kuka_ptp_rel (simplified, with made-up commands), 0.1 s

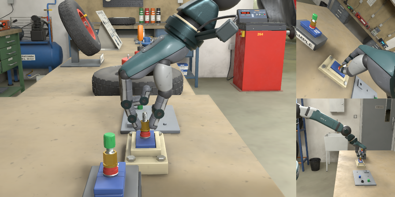R joints 16 17 101 25 2, 621 -146 64, 1 2 -100, 95 -30 1, 1, tips 14 35 124, 16 58 125, 7 44 70. Torso joints 486. Camera 787 335 240, -32 -91 -26, -94 34 -1

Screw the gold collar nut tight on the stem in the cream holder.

PTP_REL {A1 0.46, A2 -0.83, A3 2.19, A4 -2.84, A5 9.17}
GRIP(0.0)
